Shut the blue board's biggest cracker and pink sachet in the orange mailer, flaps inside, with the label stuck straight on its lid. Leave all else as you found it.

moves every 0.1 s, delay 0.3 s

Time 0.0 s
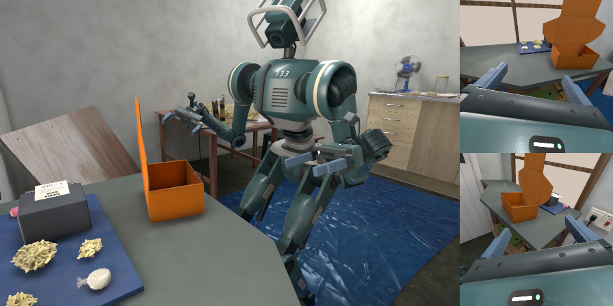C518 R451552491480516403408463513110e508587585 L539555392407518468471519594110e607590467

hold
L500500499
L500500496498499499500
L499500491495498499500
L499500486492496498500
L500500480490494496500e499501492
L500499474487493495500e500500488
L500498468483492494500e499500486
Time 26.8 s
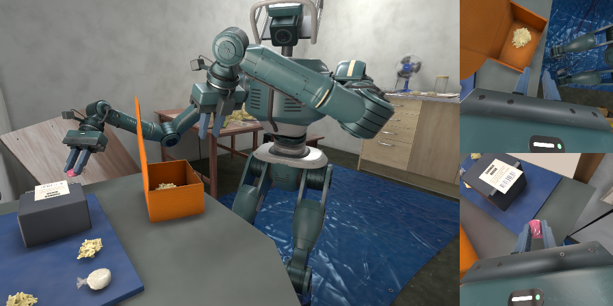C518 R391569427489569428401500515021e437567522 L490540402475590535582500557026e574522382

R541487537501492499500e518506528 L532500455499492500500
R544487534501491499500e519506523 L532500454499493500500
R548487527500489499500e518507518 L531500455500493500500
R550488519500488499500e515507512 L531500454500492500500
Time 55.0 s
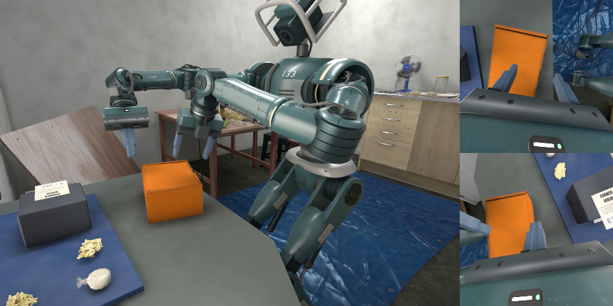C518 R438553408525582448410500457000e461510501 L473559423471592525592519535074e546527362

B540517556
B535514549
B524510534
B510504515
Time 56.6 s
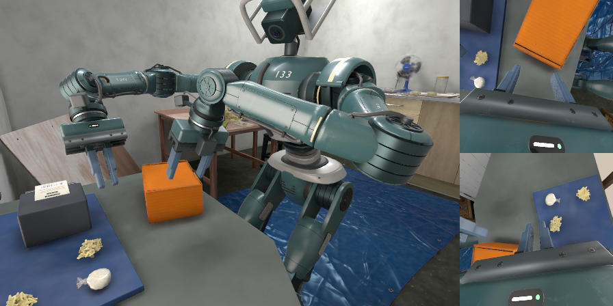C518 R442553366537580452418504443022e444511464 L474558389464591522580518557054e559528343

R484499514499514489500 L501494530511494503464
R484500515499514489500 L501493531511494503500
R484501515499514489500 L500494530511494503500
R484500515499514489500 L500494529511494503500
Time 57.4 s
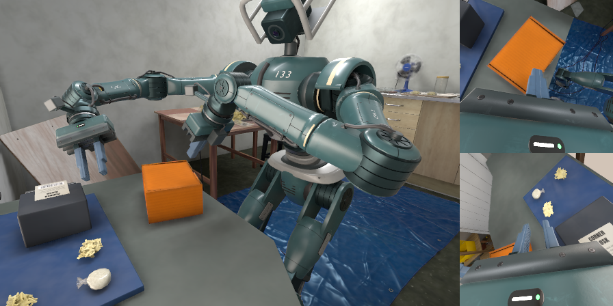C518 R429553378537565434408533480026e433516485 L475553413452578539567504574000e556534345

R484500514499514489500 L500498506
R483500514499514489500
R483500515499514489500 L500500500
R483500515499514489500
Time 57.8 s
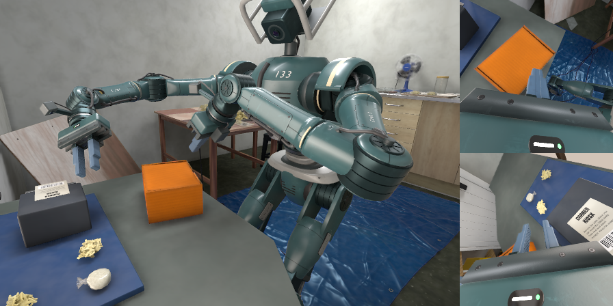C518 R421553384533559426412548499026e431518495 L475552418449574543563500577000e555536345

R483500515499514489500
R483501515499514489500
R483501515499514489500
R483501515499514489500
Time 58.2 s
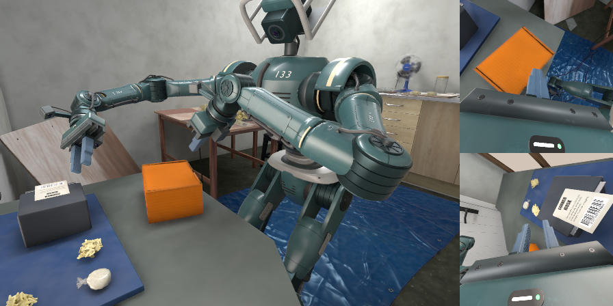C518 R414553390526553419423562516026e430519504 L475552418449574543564500577000e555536345

R483500516499514489500
R483501516499514489500
R482501516499514489500e500495514
R483501515499514489500e501495515
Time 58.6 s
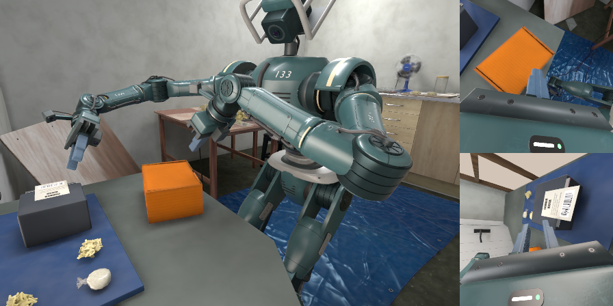C518 R407553397517548414439574530026e430520512 L475552418449574543564500577000e555536345

R483500515499513490500
R484501514500512490500
R488499510500510493500
R493501506500506495500
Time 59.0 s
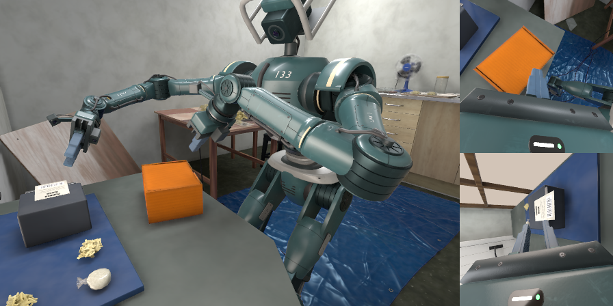C518 R400554403508545411457582538026e430519517 L475552418449574543564500577000e555536345

R496501503499503498500
hold
R500500500500500500500
hold
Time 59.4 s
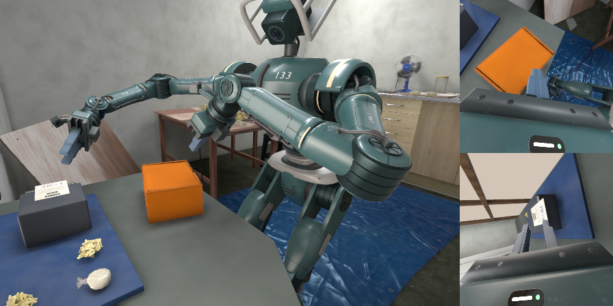C518 R395554406501544410471586542026e431518521 L475552418449574543564500577000e555536345

hold
R500505499
R500511497
R499519493
R498523490
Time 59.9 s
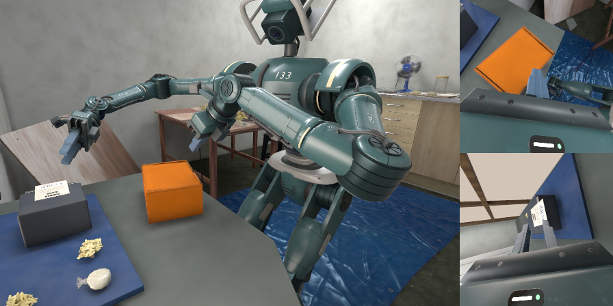C518 R395554406501544410471586542026e431519521 L475552418449574543564500577000e555536345

R499522487
R499515485
R500507483
R500501483
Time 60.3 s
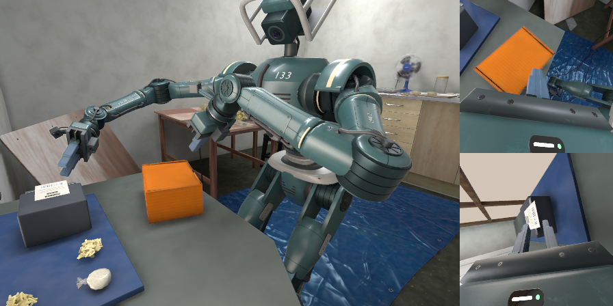C518 R395563402501544410471586542026e430524516 L475552418449575543564500577000e555536345

R500497486
R500495490
R500495494
R500496497
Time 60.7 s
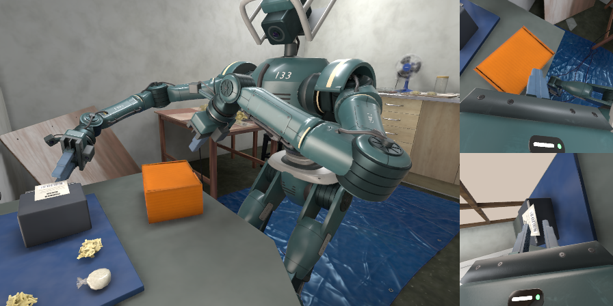C518 R395564395501544410471586542026e430525509 L475552418449574543564500577000e555536345

R500498499
hold
R500500500500500500474
hold
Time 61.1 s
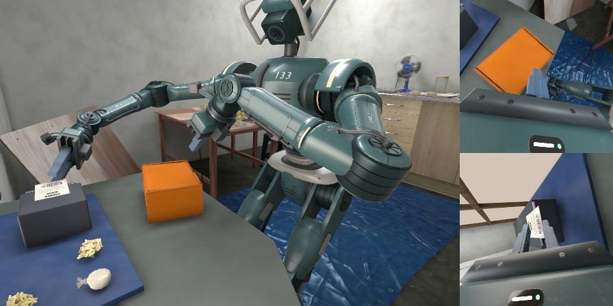C518 R395563394501544410471586542026e430524508 L475552418449574543564500577000e555536345

hold
hold
hold
hold
